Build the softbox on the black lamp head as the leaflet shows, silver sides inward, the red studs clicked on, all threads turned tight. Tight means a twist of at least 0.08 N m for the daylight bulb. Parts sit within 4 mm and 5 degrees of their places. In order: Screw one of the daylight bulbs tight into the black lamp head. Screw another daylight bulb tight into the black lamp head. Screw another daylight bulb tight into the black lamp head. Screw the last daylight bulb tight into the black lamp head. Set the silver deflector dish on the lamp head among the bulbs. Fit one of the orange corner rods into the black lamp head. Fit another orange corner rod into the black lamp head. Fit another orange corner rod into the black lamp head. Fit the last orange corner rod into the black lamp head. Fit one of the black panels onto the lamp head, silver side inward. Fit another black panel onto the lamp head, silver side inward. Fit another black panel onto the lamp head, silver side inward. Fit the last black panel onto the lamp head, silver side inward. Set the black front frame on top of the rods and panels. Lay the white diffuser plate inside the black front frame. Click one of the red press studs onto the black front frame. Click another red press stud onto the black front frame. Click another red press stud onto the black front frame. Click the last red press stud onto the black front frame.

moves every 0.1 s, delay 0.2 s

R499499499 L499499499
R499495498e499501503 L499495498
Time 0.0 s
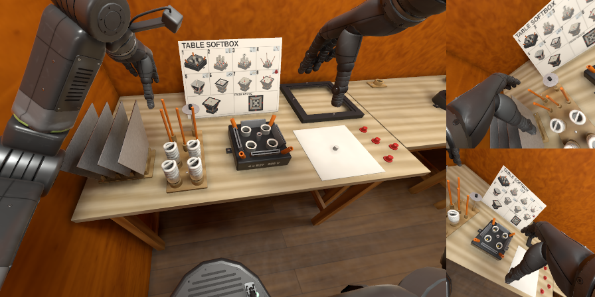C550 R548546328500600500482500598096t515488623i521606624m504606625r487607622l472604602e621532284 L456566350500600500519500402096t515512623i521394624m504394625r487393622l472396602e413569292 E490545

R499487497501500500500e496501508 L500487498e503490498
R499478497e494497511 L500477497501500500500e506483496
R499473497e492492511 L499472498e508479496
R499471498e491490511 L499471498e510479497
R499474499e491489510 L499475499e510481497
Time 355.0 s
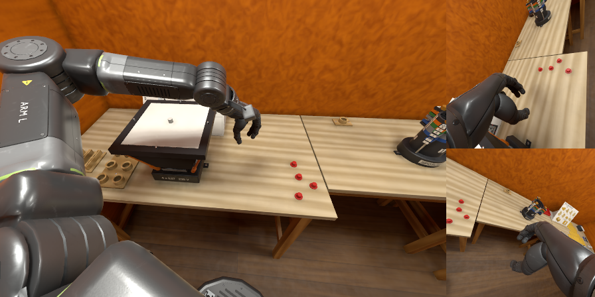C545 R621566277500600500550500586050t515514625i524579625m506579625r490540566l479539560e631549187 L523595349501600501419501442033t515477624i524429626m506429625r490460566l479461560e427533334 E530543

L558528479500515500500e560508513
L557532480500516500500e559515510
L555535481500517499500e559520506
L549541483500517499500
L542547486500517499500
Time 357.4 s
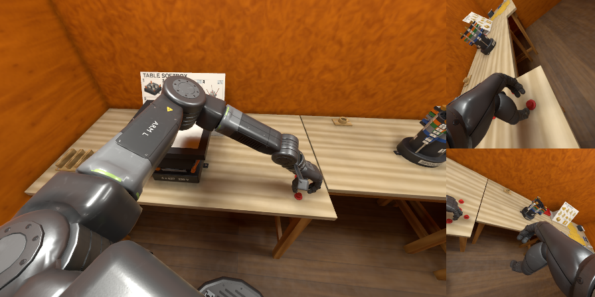C545 R621567278500600500550500586050t515514625i524579625m506579625r490540566l479539560e631549187 L569640333500600500400500492033t515477624i524429626m506429625r490460566l479461560e475556339 E530543

L498516500
L499513500
L499510499
hold
hold
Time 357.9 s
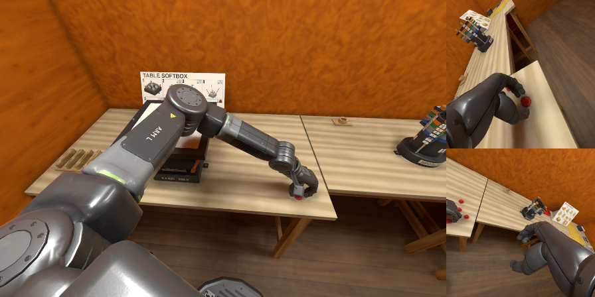C545 R621567278500600500550500586050t515514625i524579625m506579625r490540566l479539560e631549187 L568647333500600500400500492033t515477624i524429626m506429625r490460566l479461560e476561339 E530543

hold
Lt500498500i500504500m500503500
Lt500496500i500506500m500505500
Lt500496500i500506500m500505500
Lt500496500i500506500m500505500
Lt500496500i500506500m500505500
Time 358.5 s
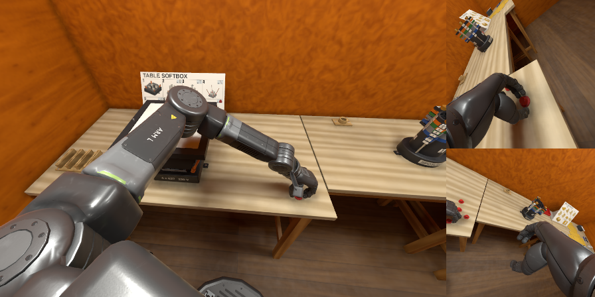C545 R621567278500600500550500586050t515514625i524579625m506579625r490540566l479539560e631549187 L568647333500600500400500492025t515474624i524434626m506434625r490460566l479461560e476561339 E530543

Lt500496500i500506500m500505500
Lt500496500i500506500m500505500
Lt500496500i500506500m500505500
Lt500496500i500507499m500505500
Lt500501500i500502499m500505500
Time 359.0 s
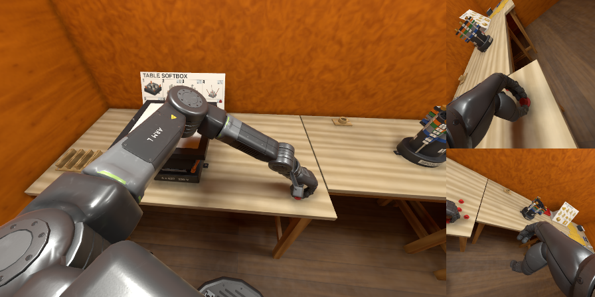C545 R621567278500600500550500586050t515514625i524579625m506579625r490540566l479539560e631549187 L568647333500600500400500492013t515469624i524442626m506441625r490460566l479461560e476561339 E530543

Lt501496499i499503499m500501499
Lt501489497i499505498m500502498r500500498l500500498
Lt502484495i498507498m500503497r500500497l501500497
Lt501488497i499506498
Li498507498m499505498r500500497l501499497
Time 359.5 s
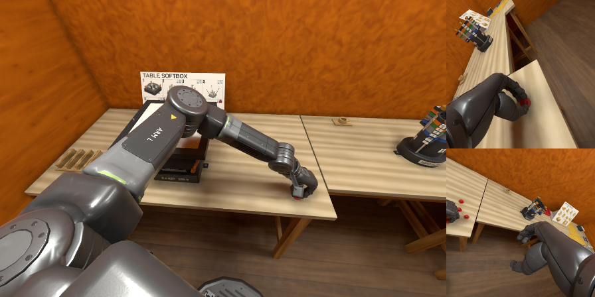C545 R621567278500600500550500586050t515514625i524579625m506579625r490540566l479539560e631549187 L568647333500600500400500492010t515468624i524444626m507442625r490460564l479461558e476561339 E530543

Lr500500497
Ll500500498
L499498500t502488497m500505498r500500497l500500498
L499495500l500500498
L498488500r499500497l500499498
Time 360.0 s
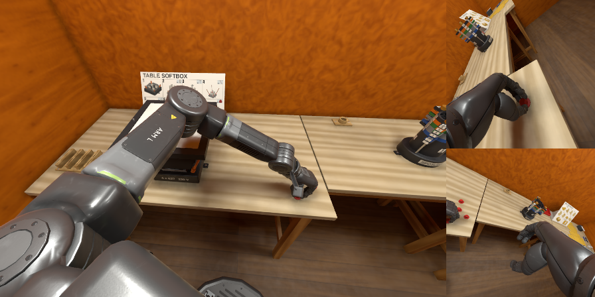C545 R621567278500600500550500586050t515514625i524579625m506579625r490540566l479539560e631549187 L568647333500600500400500492010t515468624i524444626m506443625r491460560l479460554e476561339 E530543

L498479500i499508497r499499498l500499498
L497463501e493475502
L494448502e488465502
L489438505501499500500t501487496r500499499l500499499e480462502
L483435506500498500500e474462501
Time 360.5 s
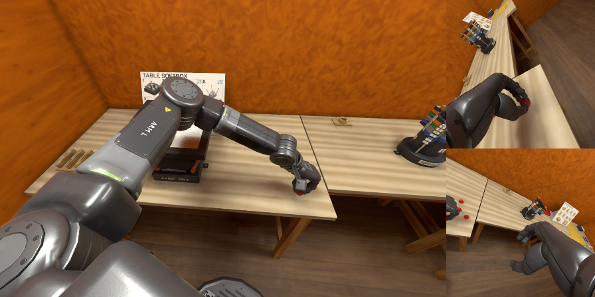C545 R621567278500600500550500586050t515514625i524579625m506579625r490540566l479539560e631549187 L567631334500600500400500491010t515468624i525445626m506443625r490459557l478459552e472552340 E530543

L476435509500498500500t502485496m500506498r500499499
L471436512500498500500t503485495i497508497r500499499
L466441515500497501500m500506497r500498499
L463442516499497500500e458478494
L461445517499497500500e457481492
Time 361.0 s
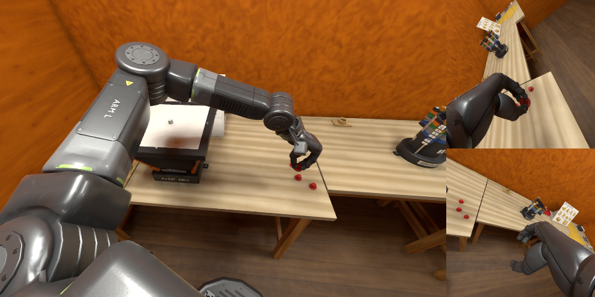C545 R621567278500600500550500586050t515514625i524579625m506579625r490540566l479539560e631549187 L556603339500600501401500488009t515468624i524444626m507443625r490458556l478458551e455537340 E530543

L458446518500497500500e457484490
L456448519500497501500
L454451520500497501500
L452454522500497500500
L450457523500497500500e463499487
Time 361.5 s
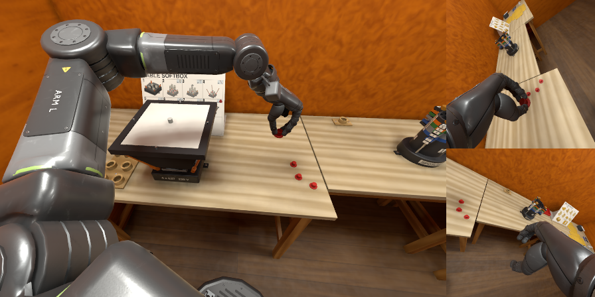C545 R621567278500600500550500586050t515514625i524579625m506579625r490540566l479539560e631549187 L535577348500600500402500482009t515468624i524444626m507443625r490457556l478458551e434529334 E530543

L446464525499497501500e464501486
L443471526499497501500e465506486
L440484527500497500500e464511485
L439495528500497500500
L442510527500496501500
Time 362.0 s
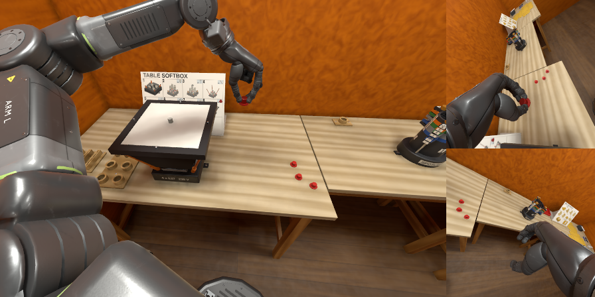C545 R621566277500600500550500586050t515514625i524579625m506579625r490540566l479539560e631549187 L505560362501600500403501477009t515468624i524444626m507443625r490457556l478458551e415531327 E530543

L448522524500496501500
L463533517
L478537510500498500500
L491532504
L497522501e495505497
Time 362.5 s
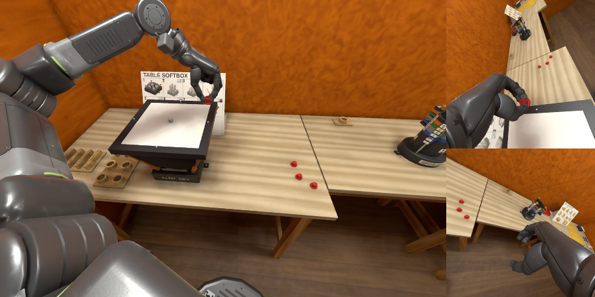C545 R621566277500600500550500586050t515514625i524579625m506579625r490540566l479539560e631549187 L487572370500600500404500472009t515468624i524444626m507443625r490457556l478458551e403542321 E530543

L500511500
hold
hold
hold
hold
hold
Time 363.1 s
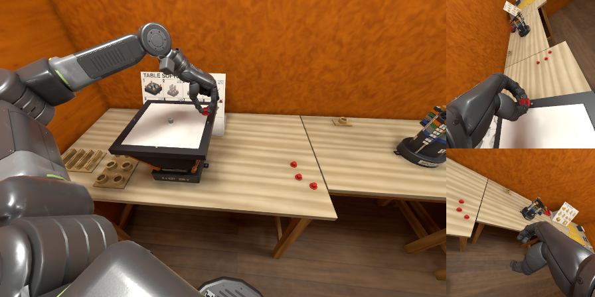C545 R621567278500600500550500586050t515514625i524579625m506579625r490540566l479539560e631549187 L486578371500600500404500472009t515468624i524444626m507443625r490457556l478458551e401544321 E530543

hold
L502499499
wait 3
L501508500
L503516500
L503520500
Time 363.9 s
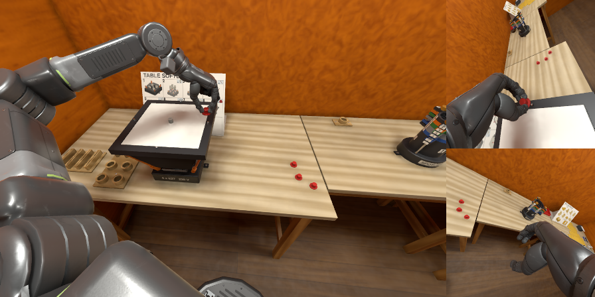C545 R621567278500600500550500586050t515514625i524579625m506579625r490540566l479539560e631549187 L486579371501600500404501472009t515468624i524444626m507443625r490457556l478458551e401544321 E530543

L502518500
L500515499
L500511499
L500508499
L500506500
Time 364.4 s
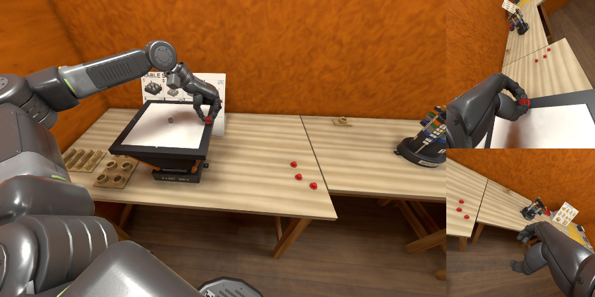C545 R621567278500600500550500586050t515514625i524579625m506579625r490540566l479539560e631549187 L487588371500600500404500472009t515468624i524444626m507443625r490457556l478458551e401546321 E530543

L500504500
hold
hold
L500505500
L500509500
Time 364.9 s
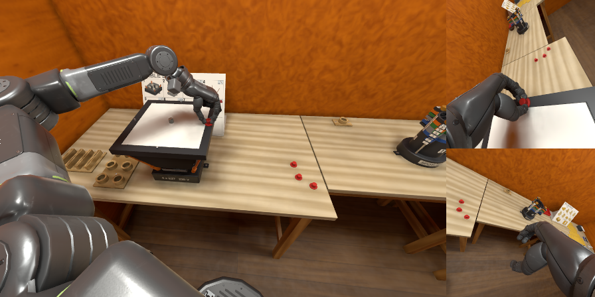C545 R621567278500600500550500586050t515514625i524579625m506579625r490540566l479539560e631549187 L487589371501600500404501472009t515468624i524444626m507443625r490457556l478458551e401547321 E530543

L500511500
L499514500
L499516500t501485496i499508497m499504499
L498517500m499505498
hold
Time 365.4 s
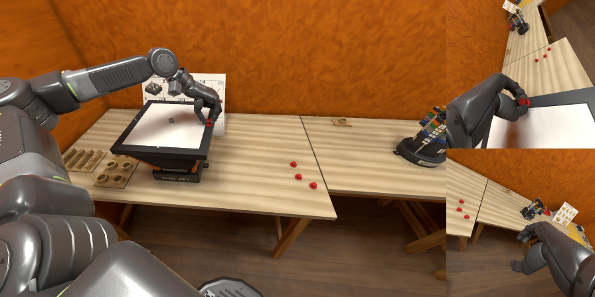C545 R621567278500600501550500586050t515514625i524579625m506579625r490540566l479539560e631549188 L488590372502600501404502471009t515469624i524445625m506444624r490457556l478458551e401547322 E530543

L498516500
L498512500
L498506500
L498502500
L499498500
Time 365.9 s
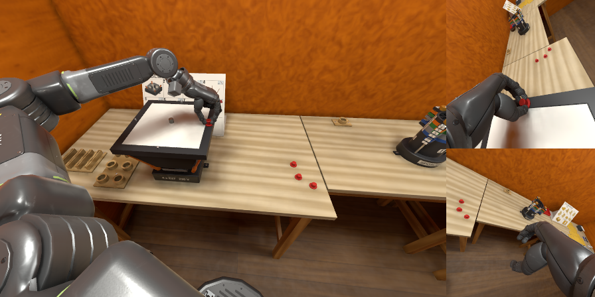C545 R621567278500600500550500586050t515514625i524579625m506579625r490540566l479539560e631549187 L487590371501600501404502471009t514469624i524446625m506444624r490457556l478458551e401547321 E530543

L499495500
L500494500
Lt502486496i497509497m500507497
hold
hold
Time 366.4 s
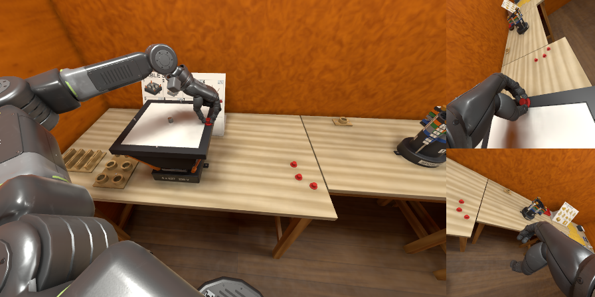C545 R621567278500600500550500586050t515514625i524579625m506579625r490540566l479539560e631549187 L487588371500600500404500472009t514468624i524445626m506443625r490457556l478458551e401547321 E530543

L500498500
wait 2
L500500499
L501501498
L501502498e500496499
L500503499e499498499
Le500500500
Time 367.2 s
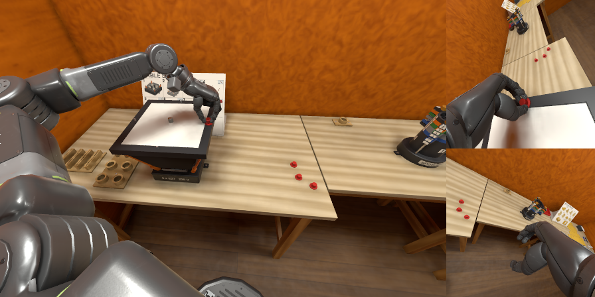C545 R621567278500600500550500586050t515514625i524579625m506579625r490540566l479539560e631549187 L487589371500600500404500472009t514469625i524445626m506444625r490457556l478458551e401546321 E530543

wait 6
L499501499
hold
hold
Lt501493498i499505498m500503498
Lt501500500i500500501m500501500
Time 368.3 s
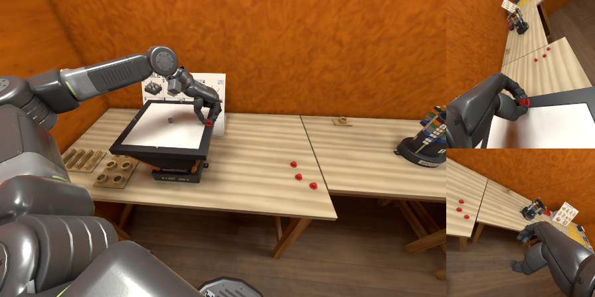C545 R621567278500600500550500586050t515514625i524579625m506579625r490540566l479539560e631549187 L487589371501600500404501472011t514470625i524444627m506443625r490457556l478458551e401546321 E530543

L500502500t500501500i500499500m500499500
Lt500501500i500498500m500498500
Lt500502500i500498499m500498500
Lt500503500i500497500m500497500
Lt500508499i500487499m500489500r500502504l501502502
Lt501506500i500484499m500485501r500501503l500501503
Lt501502500i500487499m500485501r500502507l501502506
